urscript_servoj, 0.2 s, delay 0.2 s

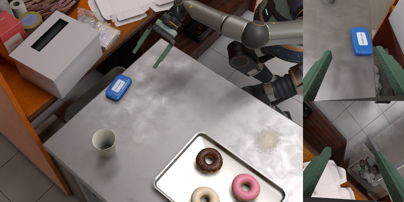R joints 138 19 -98 87 -46 100 -111, 358 -53 198, 0 0 -100, 0 100 0, 80. L joints 115 24 -116 79 58 -84 -64, 652 264 103, 64 56 -53, 75 -60 26, 80. Torso joints 125. Camera 644 1178 1225, 0 -55 -84, -100 6 -4
servoj([2.4010, 0.3270, -1.7096, 1.5113, -0.7947, 1.7518, -1.9397]) # right
rq_move(0) # right
servoj([2.0152, 0.4129, -2.0259, 1.3810, 1.0063, -1.4719, -1.1210]) # left
rq_move(0) # left
set_torso([0.125])

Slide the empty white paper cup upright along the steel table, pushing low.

servoj([2.4005, 0.3259, -1.7101, 1.5094, -0.7941, 1.7536, -1.9406]) # right
servoj([1.8621, 0.1792, -2.1175, 1.0508, 0.9400, -1.4467, -1.2985]) # left
